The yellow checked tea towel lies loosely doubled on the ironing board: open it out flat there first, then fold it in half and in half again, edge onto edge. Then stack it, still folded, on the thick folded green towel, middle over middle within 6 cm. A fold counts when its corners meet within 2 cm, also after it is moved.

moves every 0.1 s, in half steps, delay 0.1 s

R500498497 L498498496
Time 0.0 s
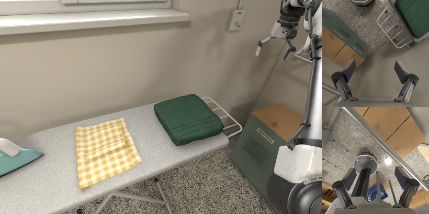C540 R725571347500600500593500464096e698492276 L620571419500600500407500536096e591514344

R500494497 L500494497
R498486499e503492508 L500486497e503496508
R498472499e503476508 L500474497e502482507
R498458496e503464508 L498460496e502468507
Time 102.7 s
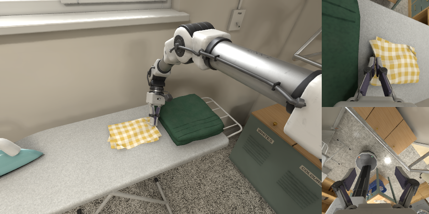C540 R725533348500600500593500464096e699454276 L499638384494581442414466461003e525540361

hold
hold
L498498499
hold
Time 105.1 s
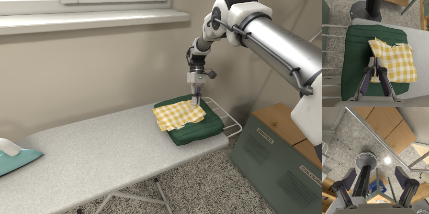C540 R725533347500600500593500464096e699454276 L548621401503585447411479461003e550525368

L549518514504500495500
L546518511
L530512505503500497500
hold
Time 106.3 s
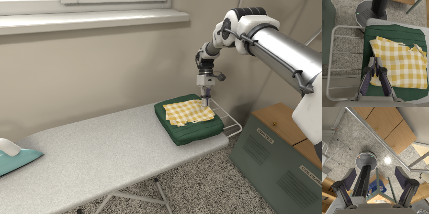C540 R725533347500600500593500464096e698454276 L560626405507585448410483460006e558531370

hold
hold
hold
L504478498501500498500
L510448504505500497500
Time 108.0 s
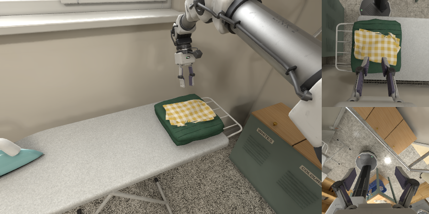C540 R725533347500600500593500464096e699454276 L535601410517591461409500459033e534513362

hold
hold
L488520465507500504497
L474542435515500507500
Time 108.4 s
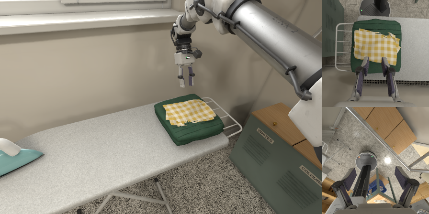C540 R725533347500600500593500464096e699454276 L534601410517591461409500459033e534513362

L467552419518500507500
L467548419518500507500
L469548423518500507500
L472546428515500507500
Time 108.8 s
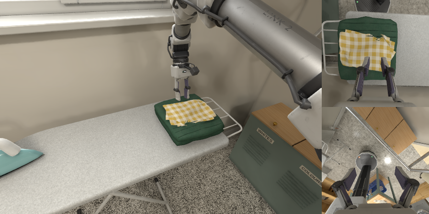C540 R725533347500600500593500464096e699454276 L529611396513595471409500459030e519507353

L479542445513500506500
L486536461509500505500
L493534475
L496532486
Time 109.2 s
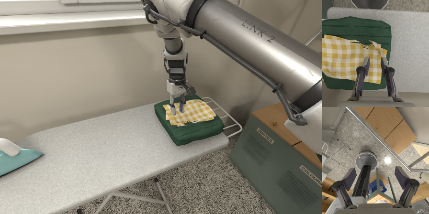C540 R725533347500600500593500464096e699454276 L524621385509598481409500459030e505510343

L498532493
L500530497
L501518496
hold
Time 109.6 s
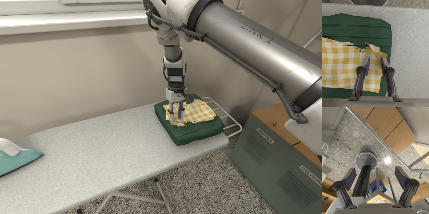C540 R725533347500600500593500464096e699454276 L523628384508598480409500459030e507513346

L500504494
hold
hold
L501504496500500500490
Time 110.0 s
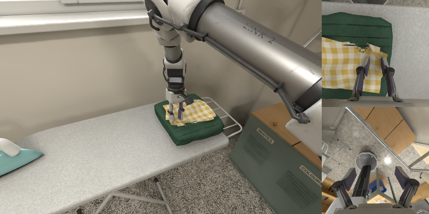C540 R725533347500600500593500464096e699454276 L523628384509598481409500459030e507513346

L501502496500500500490
L500502494500500500490
L500502494499500502490
L500502494499500502490
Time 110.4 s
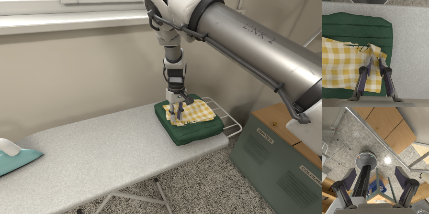C540 R725533347500600500593500464096e699454277 L524628384509598482409500459021e507513346

L500502494500500500494
L501502496500500500494
hold
hold
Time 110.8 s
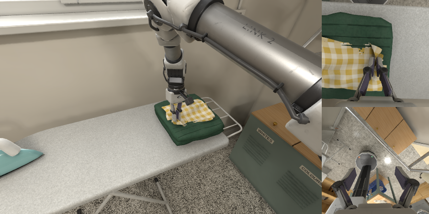C540 R725533347500600500593500464096e699454277 L523628384508598482409500459005e507513346

hold
L500502494500500500490
hold
hold
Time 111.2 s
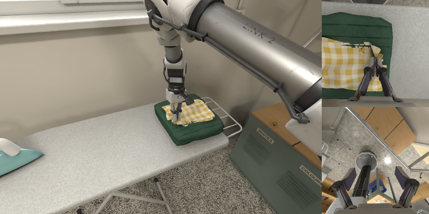C540 R725533347500600500593500464096e699454277 L523628384508598482409500459003e507513346

hold
hold
L500502497
hold
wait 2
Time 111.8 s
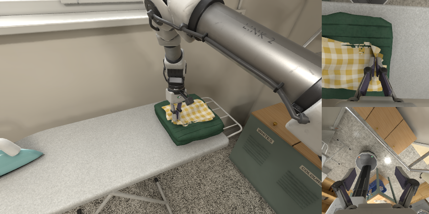C540 R725533347500600500593500464096e699454276 L523628384508598482409500459003e507513346

L495480493496500499500
L489458491494500498500
L478442486491500498500
L469434478490500496500
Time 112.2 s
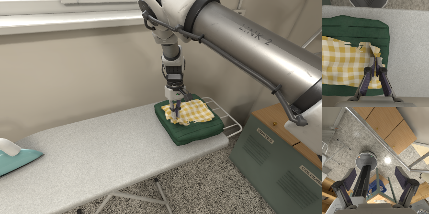C540 R725533348500600500593500464096e699454277 L522624383510597479409500459003e504512344

L457430473488500495500
L448430471487500497500
L444432470486502498500
L448436471486502498500
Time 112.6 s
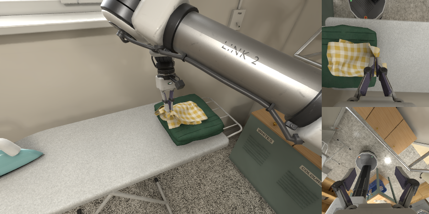C540 R725533347500600500593500464096e699454276 L513610379513595472409500459003e492515331

L467458480
L488480487
hold
L502496494500500500500
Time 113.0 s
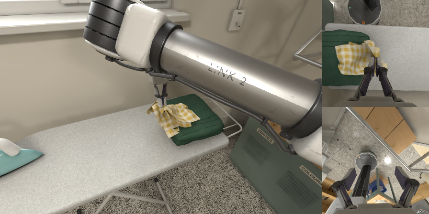C540 R725533347500600500593500464096e699454277 L507604376513594467409499460003e485521323

hold
hold
hold
hold
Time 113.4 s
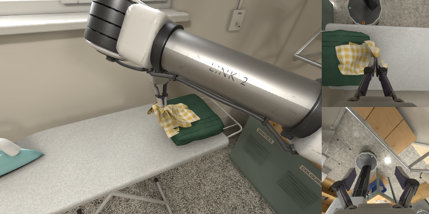C540 R725533347500600500593500464096e699454276 L507604376513593467409499460003e485521323

hold
L467510492497502500500
L430522489
L410530488497504500500
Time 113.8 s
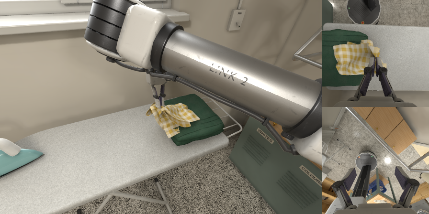C540 R725533347500600500593500464096e699454276 L503605376514593466408499460003e485522323

L410530488
L411532486500504503500
L417534483
L422538477503504503500
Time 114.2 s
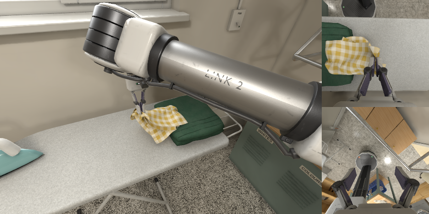C540 R725533347500600500593500464096e699454276 L484613375514593465407499462003e484527323

L423542470
L428548464502504501500
L433550458502504501500
L436550455503504500500
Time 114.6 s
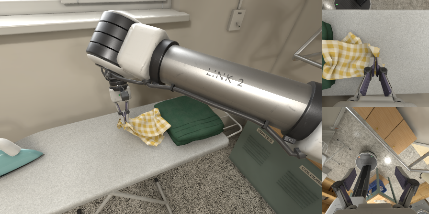C540 R725533347500600500593500464096e699454276 L469622369513593465407500464003e485530324

L436546452
L436534449502504501500
L437524448
L439514445502502501500
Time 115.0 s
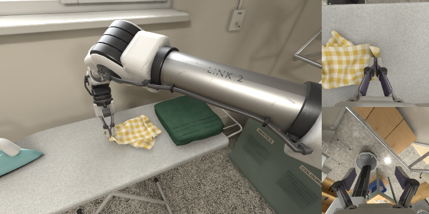C540 R725533347500600500593500464096e699454276 L455632360513593466406501466003e485534325

L439506442502502501500
L438504441502504501500
L439504442502504501500
L439502442503504503500
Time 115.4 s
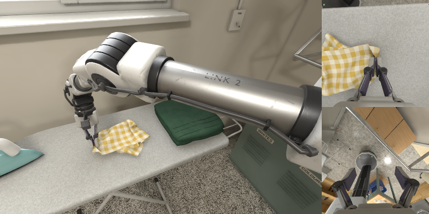C540 R725533347500600500593500464096e699454276 L442634349513594467405501468003e483538322

L442502442503504503500
L444506443503504503500
L448508447505502504500
L457512458505502504500
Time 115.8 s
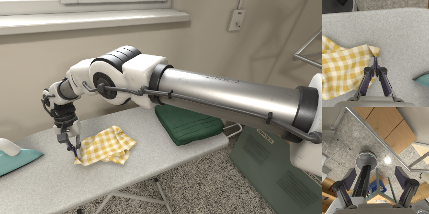C540 R725533347500600500593500464096e699454277 L430636338511594469405501470003e484543322

L466514465503502503500
L477516475
L490508484502502501500
hold
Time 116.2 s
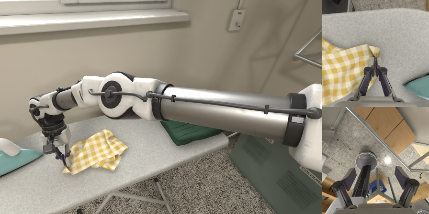C540 R725533347500600500593500464096e699455277 L423639332509595470404500471003e486556322

hold
L504496495
hold
hold
L505498497
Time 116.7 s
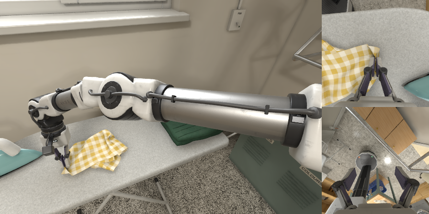C540 R725533347500600500593500464096e699455277 L423639332509595471404500471003e486556321

hold
hold
hold
hold
L504496495500500500531
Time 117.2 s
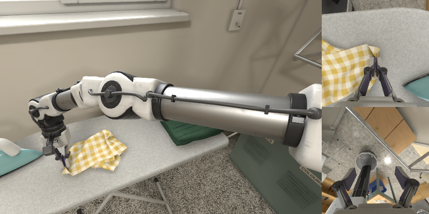C540 R725533347500600500593500464096e699455277 L423639332509595471404500471003e486556321

hold
hold
hold
L503486497
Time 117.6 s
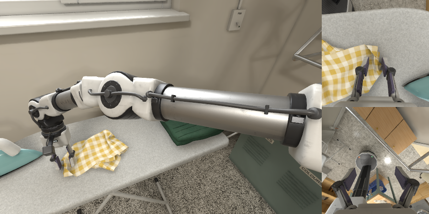C540 R725533347500600500593500464096e699455277 L423639332509595471404500471034e486556321

L497462495500502500500
L492442493500506500500
L499438502498506499500e479436482
L510446519497506500500e485452481
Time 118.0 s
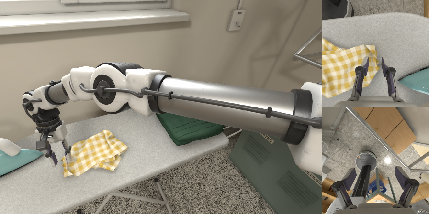C540 R725533347500600500593500464096e699454277 L421632332508595470404500474034e484549321

L518450534497506500500e489468485
L521452542496506499500e494478489
L526454549497506500500e497484497
L529454552497508500500e503484508
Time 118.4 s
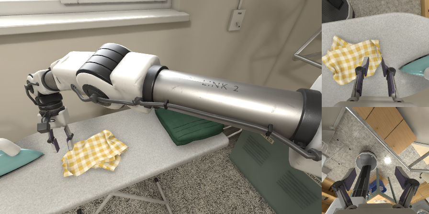C540 R725533347500600500593500464096e699455277 L424623340508594468403501478034e481541317

L535448560497508500500e510476522
L541444565499508502500
L536454553500506500500
L522476524500504500500
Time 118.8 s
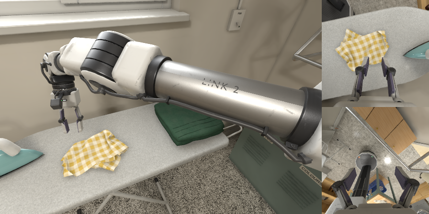C540 R725533347500600500593500464096e699455277 L430613353505594467401500483034e482537320

hold
hold
hold
hold
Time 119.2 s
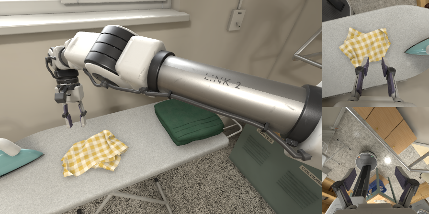C540 R725533347500600500593500464096e699455276 L431612355505594466401500484034e483535322

L505498488500500500494
L500520463498496499500
L492544432494494498500e487522475
L487558414491492498500e490524478
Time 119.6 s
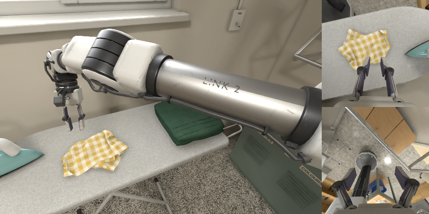C540 R725533347500600500593500464096e699455276 L431615351507594465402500482028e482536320

L488558413491492498500e495520488
L492556418494494498500e498516493
L493550423496494499500e503514505
L496540438497496500500e511516518
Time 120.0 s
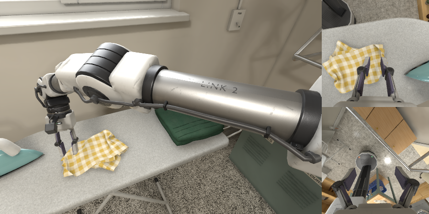C540 R725533347500600500593500464096e699455276 L428628335510591461403501478028e481541317

L498534453496496502500e516524527
L499532470e521536531
L500532482
L501532490
